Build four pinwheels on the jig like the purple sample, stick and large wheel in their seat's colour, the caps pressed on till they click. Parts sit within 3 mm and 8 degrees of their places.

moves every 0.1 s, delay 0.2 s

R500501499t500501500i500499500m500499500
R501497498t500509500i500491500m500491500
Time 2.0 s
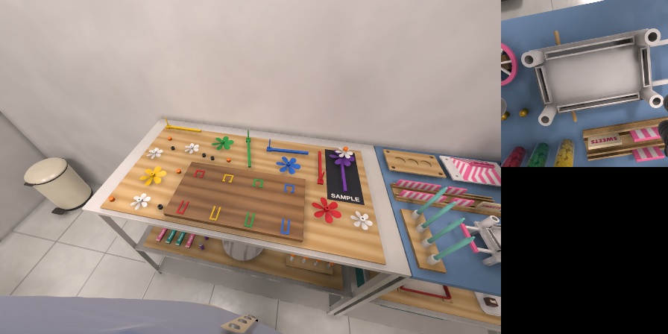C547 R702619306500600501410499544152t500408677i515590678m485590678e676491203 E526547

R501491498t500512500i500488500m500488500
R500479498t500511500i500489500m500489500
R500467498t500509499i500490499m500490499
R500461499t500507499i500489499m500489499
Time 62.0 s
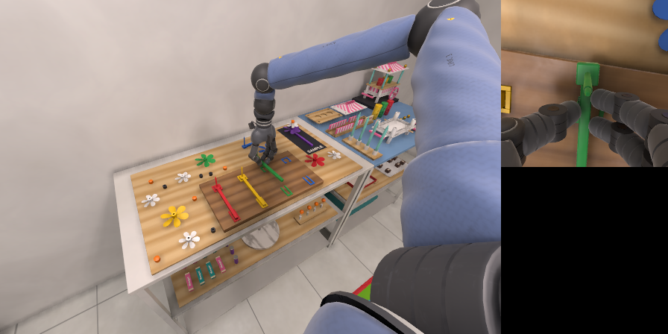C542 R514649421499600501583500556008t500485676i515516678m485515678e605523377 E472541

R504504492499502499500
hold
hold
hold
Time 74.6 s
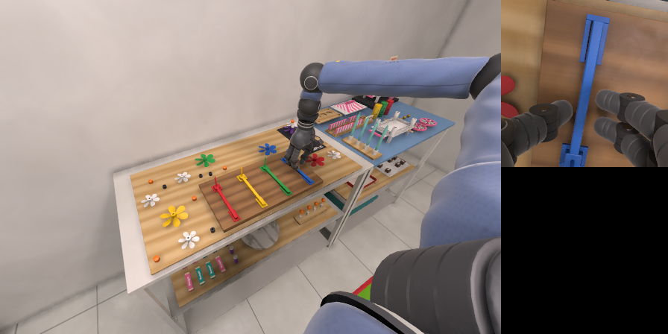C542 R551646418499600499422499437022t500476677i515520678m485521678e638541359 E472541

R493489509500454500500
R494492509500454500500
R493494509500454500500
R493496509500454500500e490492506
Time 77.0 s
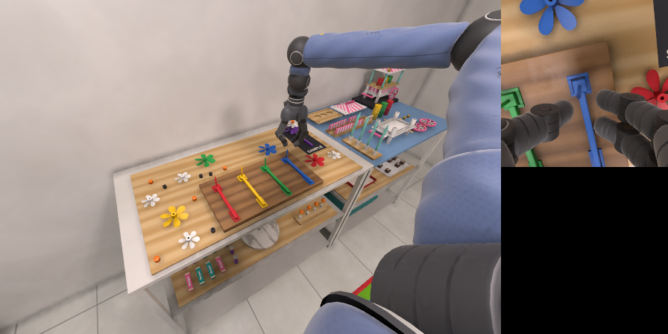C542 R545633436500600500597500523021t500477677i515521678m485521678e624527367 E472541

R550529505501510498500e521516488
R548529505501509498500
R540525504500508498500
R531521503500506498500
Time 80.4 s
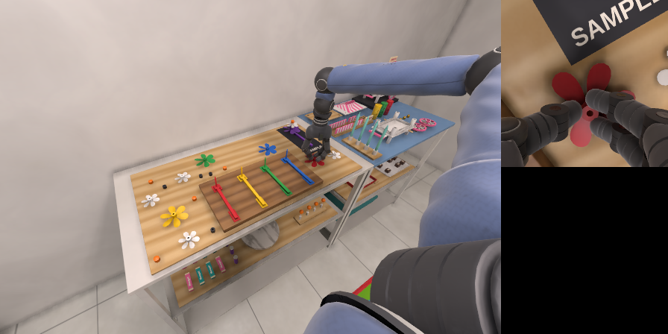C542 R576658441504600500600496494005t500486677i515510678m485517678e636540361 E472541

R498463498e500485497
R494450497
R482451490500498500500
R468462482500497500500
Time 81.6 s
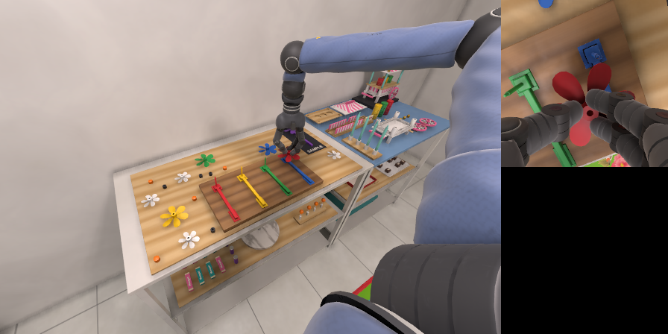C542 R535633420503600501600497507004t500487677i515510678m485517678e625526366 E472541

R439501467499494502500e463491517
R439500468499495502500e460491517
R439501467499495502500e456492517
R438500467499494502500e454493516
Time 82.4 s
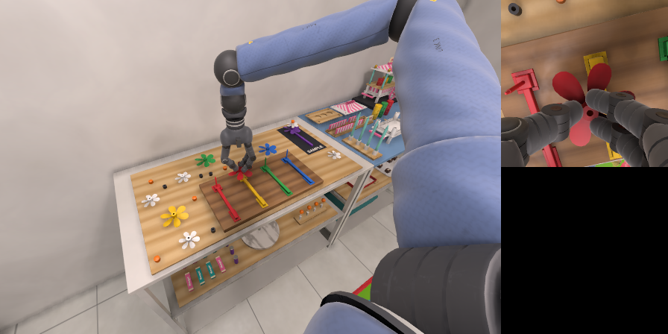C542 R485633395501600500597499524004t500487677i515510678m485517678e588514381 E472541

R469502483499497501500
R482503489
R493502495
R498501497500500501500
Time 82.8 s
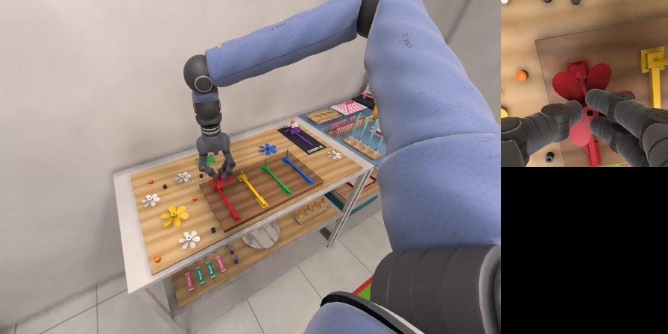C542 R468634386501600500596499529004t500487677i515510678m485517678e570512385 E472541

hold
hold
R494501506499501500500
R490501513499502499500
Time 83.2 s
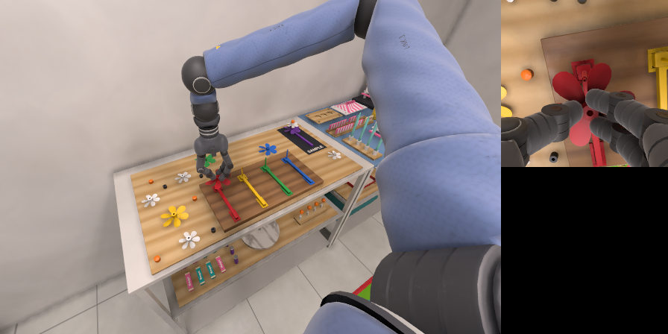C542 R467634386500600500596500529004t500487677i515510678m485517678e569512385 E472541

R489502514499502498500
R492502511499501498500
R495503506
R499506501
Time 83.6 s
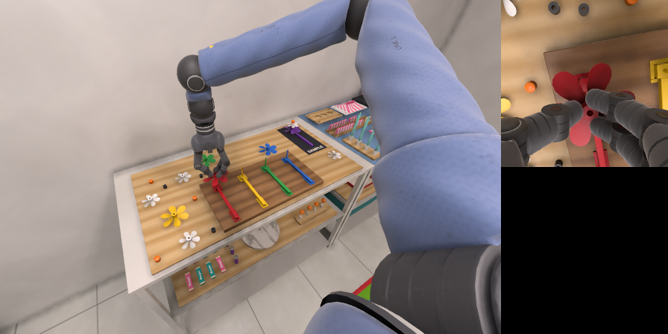C542 R464635391501600498596499527004t500487677i515510678m485517678e565513386 E472541

R500510499
R500512498
R500508499
R500504499
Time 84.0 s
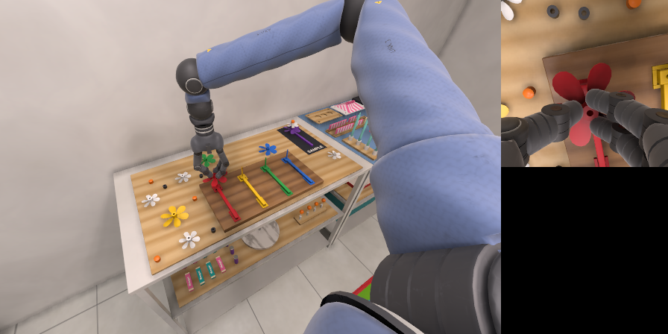C542 R463638392502600498596499527004t500487677i515510678m485517678e563514387 E472541

hold
hold
R500501499
R500498499
R500498498e503497499
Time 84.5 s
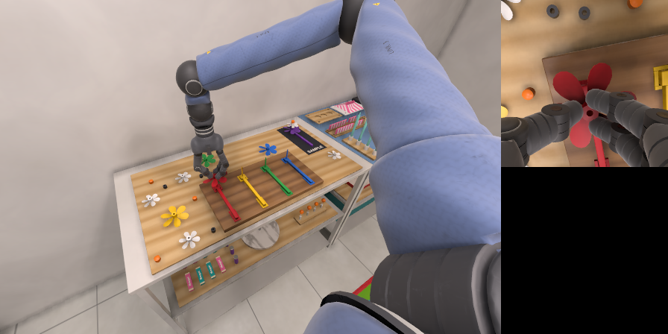C542 R463638392502600498596499527004t500487677i515511678m485516678e562515387 E472541

R501499498e502497499
R500502498
R500506499
hold
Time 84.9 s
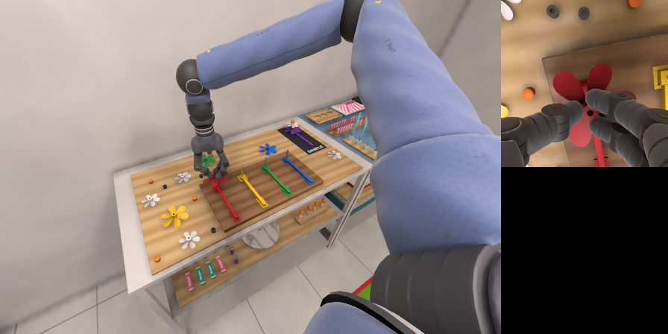C542 R463638392502600498596499527004t500487677i515511678m485516678e563514387 E472541

hold
hold
hold
R499506498
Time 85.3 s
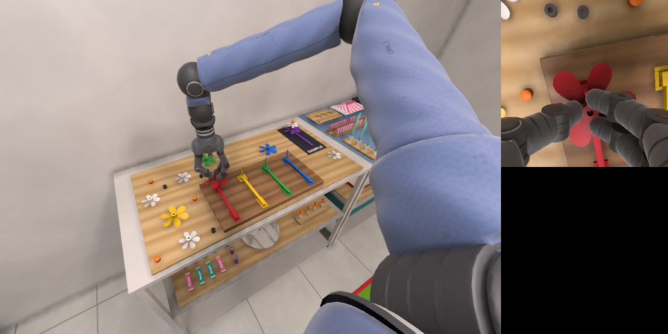C542 R463639392502600498596499527004t500487677i515511678m485516678e562515387 E472541

R499512498
R500519499
R500521499
R500519498
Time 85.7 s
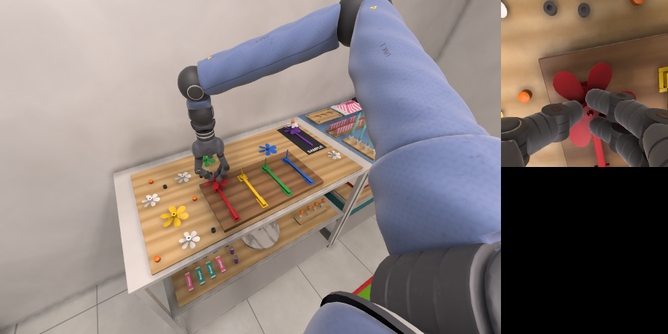C542 R463643392502600498596499527004t500487677i515511678m485516678e562517388 E472541

R500513499t500506498i500496499
Rt500503499i500499500m500498499
R500502498t500497499i500504500m500500499
Rt500494500i500507500m500502500
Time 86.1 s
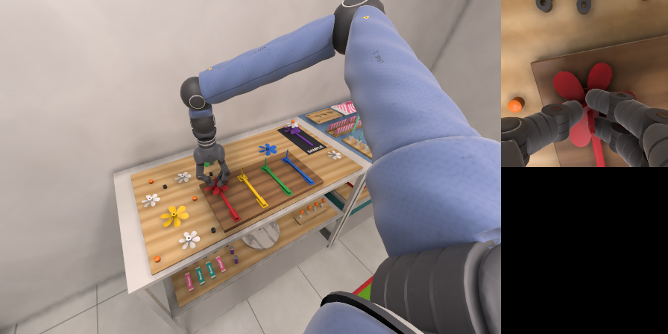C542 R463650392502600498596499527004t500487677i515511678m485516678e561521389 E472541

Rt500493500i500507500
R499500499t500495500i500507500
Ri500505500m500501500
Ri500502500
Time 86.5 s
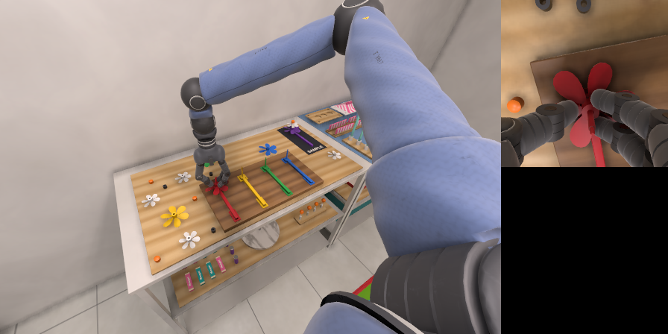C542 R463650392502600498596499527013t500481677i515516678m485518678e561522389 E472541

R500499499i500499500
R500493499i500499500
R500485498t500498500i500502500m500503500e504490497
R500474498501501501500e508483494
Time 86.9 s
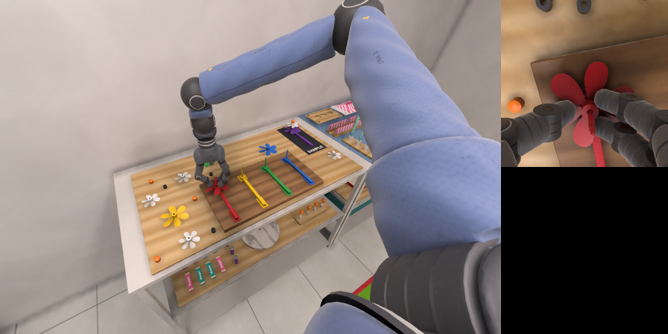C542 R463649392502600498596499527016t500480677i515519678m485518678e561522389 E472541

R501468499502501502500t500498500
R501473500
R501482499501500501500
R499492499
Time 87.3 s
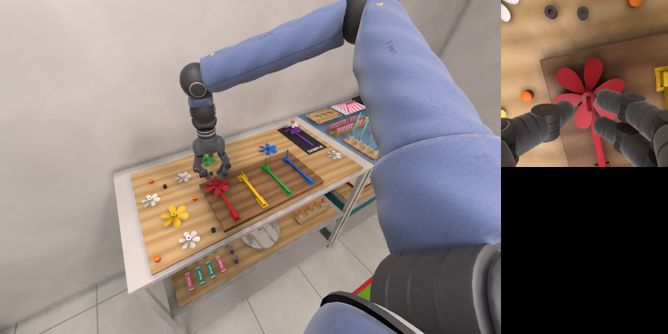C542 R464640392500600499597500526020t500478677i515521678m485521678e564515387 E472541

R499498499
hold
hold
hold
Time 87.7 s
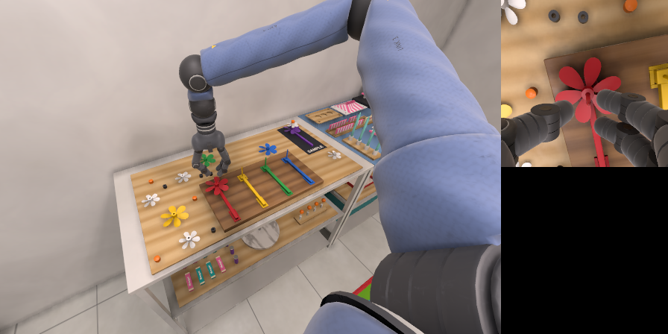C542 R464635392499600500597501526021t500478677i515521678m485521678e566513386 E472541

hold
R500509499500497500500t500501500i500499500m500499500
R500518498500494500500
R500527498500492500500
R500531498500491500500
R500527498500493500500e494512504
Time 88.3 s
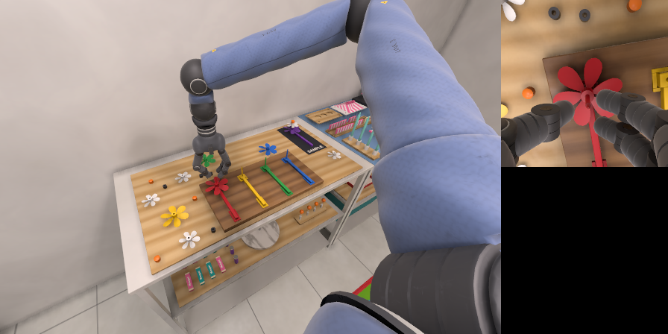C542 R464638392499600500595501530020t500478677i515521678m485521678e565515387 E472541

R499518498
R500508498
R500503498501500500500
hold
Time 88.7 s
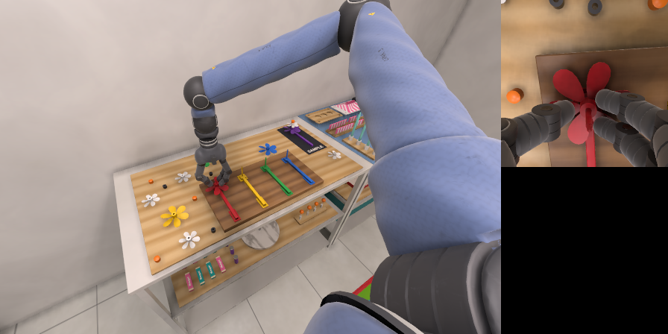C542 R464649392500600499592501539019t500479677i515520678m485520678e563520388 E472541

Rt500504500i500497501m500496500
Rt500505500i500496501m500495500
Rt500505500m500495500
Rt500505500i500495500m500495500
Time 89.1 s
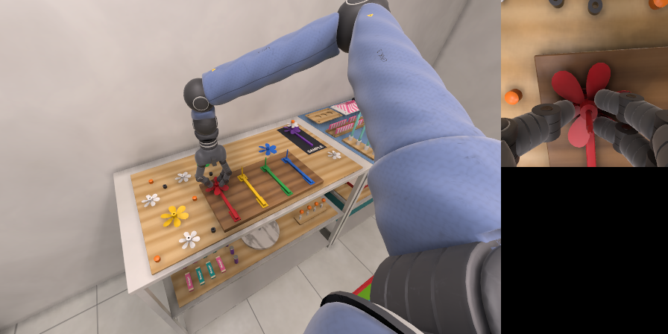C542 R464650392500600500592500539018t500479677i515519678m485519678e563520389 E472541

Rt500505500i500495500m500501500
Rt500501500i500495500m500501500
Rt500499500i500494500
Ri500494500
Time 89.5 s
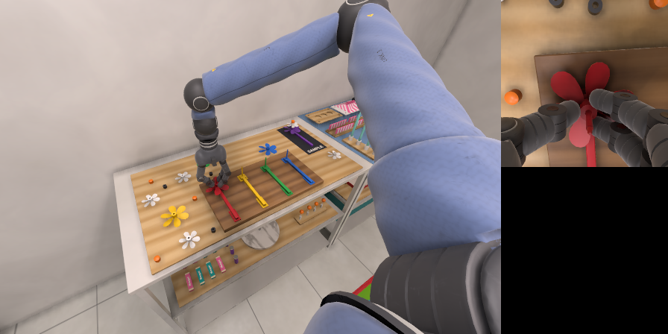C542 R464650392500600500592500539007t500485677i515514678m485515678e563520389 E472541

Rt500504498i500497498m500498499
Rt500507498i500497498m500496499
hold
hold
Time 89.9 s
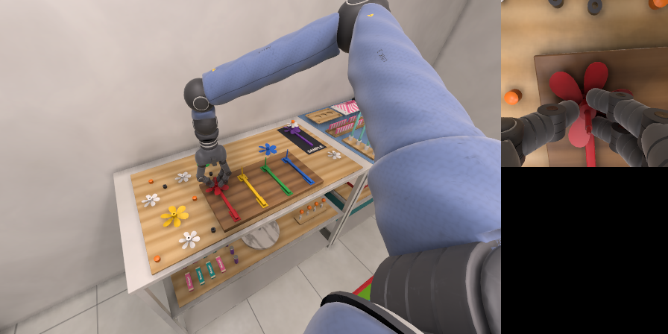C542 R464650392500600500592500539008t500483677i515511679m485516678e563520389 E472541

Rm500498499
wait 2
R500500499500511500500
R499499500500520500500
R499499500500516500500
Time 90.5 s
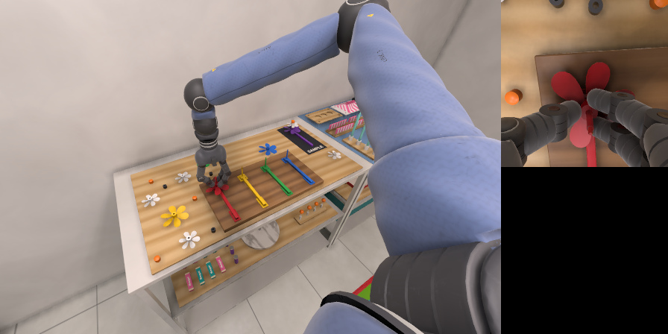C542 R464650392499600500592500539005t500485677i515512678m485515678e563520389 E472541

R500499499
Rt500502499i500499499m500499500
Rt500498499i500503499m500501500
Rt500495500i500506500m500503501
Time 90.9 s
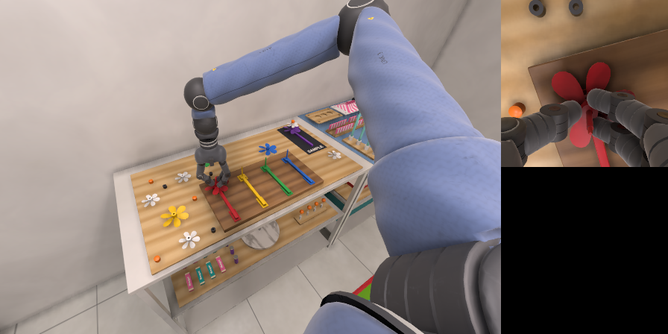C542 R464649392499600500598501520005t500486677i515512678m485515678e564522389 E472541

Rt500495500i500506500m500503500
Ri500505500m500503500
R499499499
R499493499i500501500m500501500
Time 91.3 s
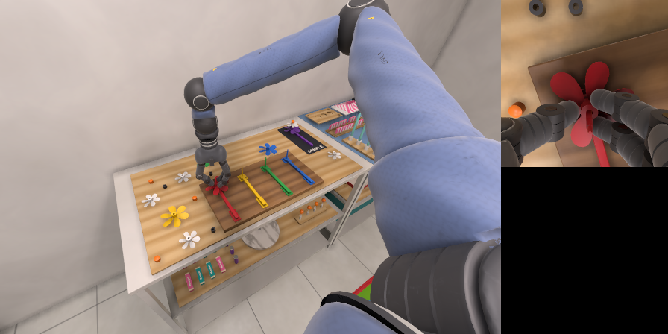C542 R464649392499600500598501520010t500483676i515515678m485516678e564522389 E472541

R500485498500499500500t500497500i500503500m500503500
R500474498500497500500
R500468499500496500500m500502500e505480493
R500473500500497500500
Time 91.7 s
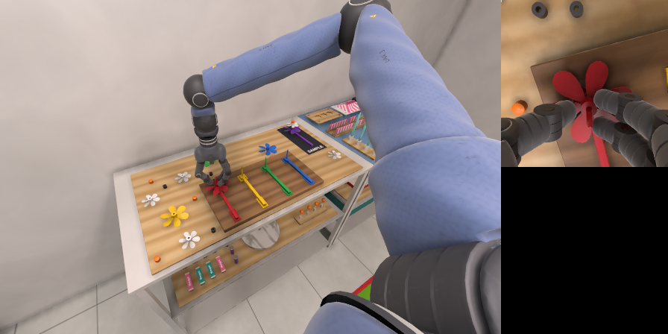C542 R464646392499600500598501520016t500480677i515519678m485519678e564520388 E472541

R500483499500498499500
R500493499
R499498499500499500500
hold
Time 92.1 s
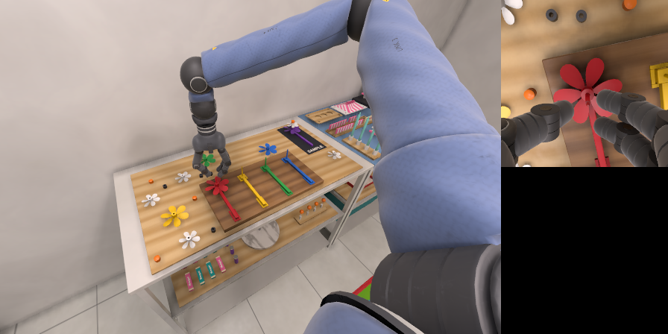C542 R464635392499600500597501525021t500478677i515521678m485521678e566513386 E472541

hold
R497495497500501500500
R493491494500503500500
R481496484501508499500
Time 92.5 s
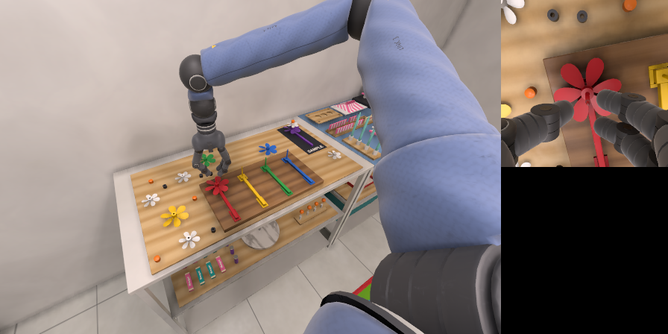C542 R464635392499600500597501526021t500478677i515521678m485521678e566513386 E472541

R469507473501512498500t500501500
R458518465501516498500i500499500m500499500e449508506
R454525461500518498500e443513505
R453527459500519498500e441518504
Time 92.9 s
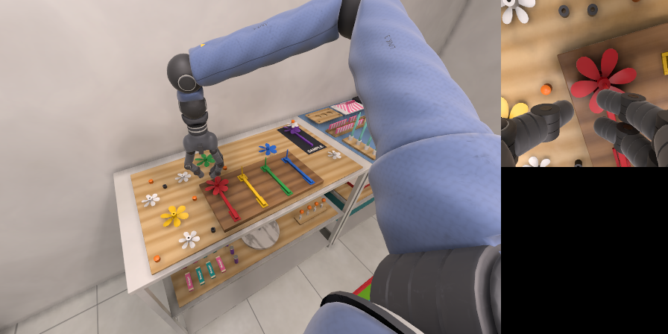C542 R458633388500600500598500518021t500478677i515521678m485521678e557513387 E472541

R455528460500518499500e444521502
R461525465500516499500
R468521472500513499500
R480516482500508500500
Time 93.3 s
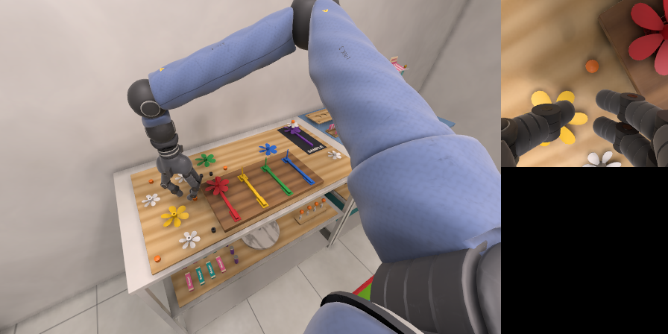C542 R437645370504600500599496489019t500479677i515520678m485520678e533519389 E472541

R490512490500504500500
R497506496
hold
hold
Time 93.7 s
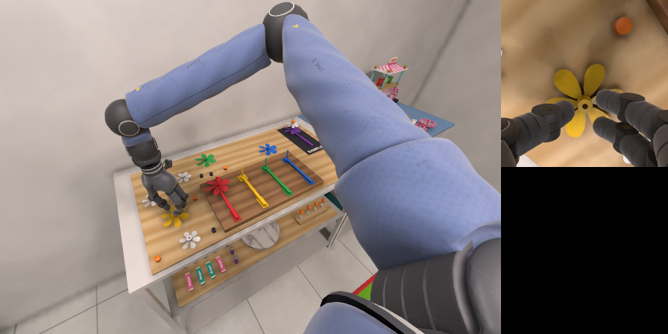C542 R428652362505600499597495475019t500479677i515520678m485520678e520526388 E472541

R499507499500501501500
R499512498500502500500
R500514498500502500500
R500512498
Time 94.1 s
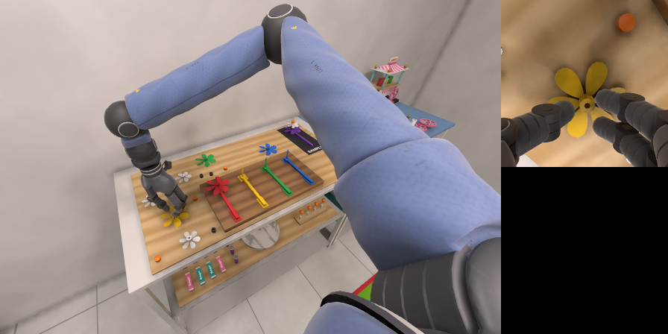C542 R427653362505600499597495475019t500479677i515520678m485520678e520527389 E472541

hold
R500502499
Rt500505500i500496500m500495500
hold
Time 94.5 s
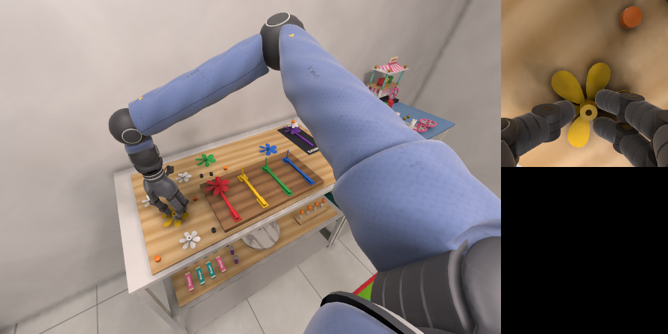C542 R428658362505600498596495473019t500479676i515520678m485520678e519530389 E472541

Rt500505500m500495500
Rt500505500i500496501m500495500
Rt500505500i500497501m500499500
Rt500505500i500496501
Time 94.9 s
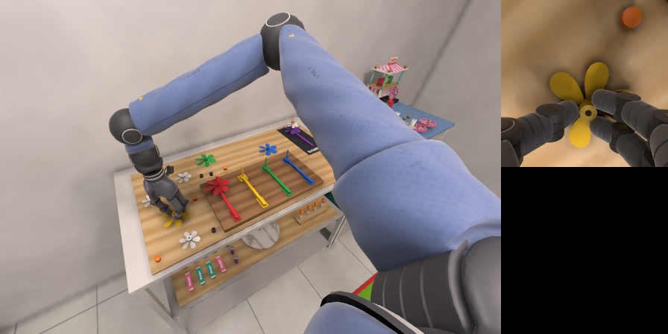C542 R428658362504600498596495473011t500483677i515516677m485516678e519530389 E472541

Rt500501500i500494500m500501500
Ri500494499
Rt500502499i500498499m500498499
R500502499t500506498i500496498m500496498
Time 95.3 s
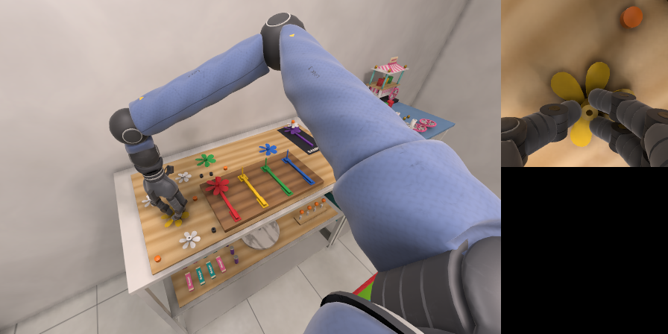C542 R427658362504600498596496473007t500485677i515513679m485516679e519530389 E472541

Rm500495498
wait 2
R500494499
R501484499
R502467500e508476496
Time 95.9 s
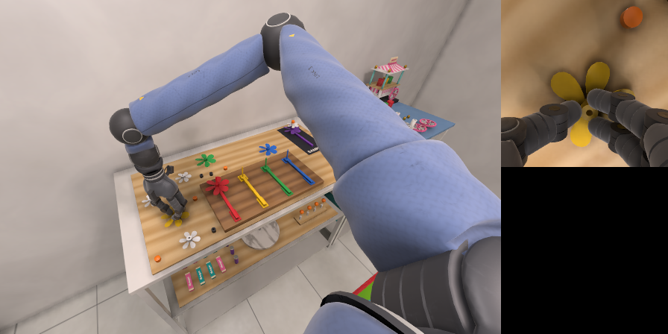C542 R428658362504600498596495473005t500486677i515512678m485515678e519530389 E472541

R506456503501498500500e515468495
R519457511501495500500e529470497
R533466519500492500500e543477500
R545479527499489500500e555485502
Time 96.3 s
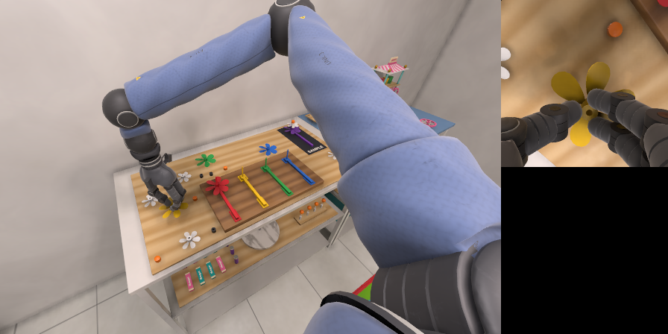C542 R429646362504600499596496474005t500486677i515512678m485515678e523521388 E472541

R551488530499487500500e560492502
R553494531500486501500e562495500
R553494531500486501500e562496497
R554494531500487500500e561498495
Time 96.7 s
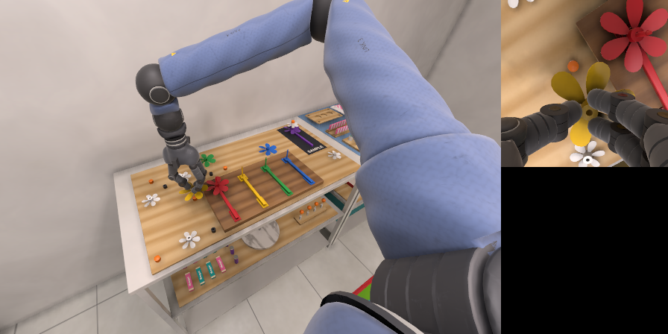C542 R449635375503600499600497491005t500486677i515512678m485515678e544514388 E472541

R554495531500487500500e560501493
R553495532500486501500e559501490
R552496531500487501500e555502488
R546499527500488500500
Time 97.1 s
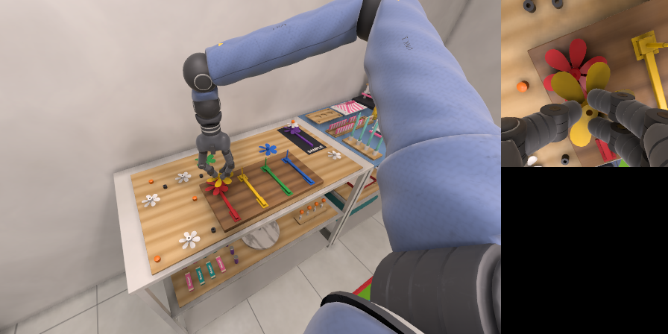C542 R472632388501600500599499512005t500486677i515512678m485515678e571513385 E472541

R538503522500490500500
R524507514500494500500
R512508506501497499500
R504506501501499499500
